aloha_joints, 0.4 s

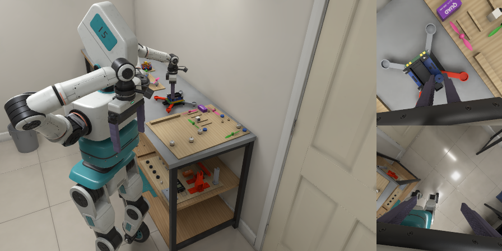R joints 155 42 -113 106 -39 102 -121, 318 -195 402, 0 0 -100, 0 -100 0, 128. L joints 68 139 -99 87 -71 68 -28, -22 704 85, 0 0 -100, 49 -87 0, 24. Torso joints 395. Base. Camera 881 -875 1020, -37 75 -54, 89 46 3
[1.195, 2.433, -1.730, 1.520, -1.244, 1.192, -0.485, 0.19, 2.711, 0.740, -1.969, 1.850, -0.688, 1.774, -2.110, 1.00, 0.395, 0.000, 0.000, 0.000]

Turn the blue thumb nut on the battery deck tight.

[1.289, 2.439, -1.727, 1.517, -1.324, 1.251, -1.346, 0.00, 2.711, 0.737, -1.969, 1.850, -0.687, 1.773, -2.109, 1.00, 0.395, 0.000, 0.000, 0.000]
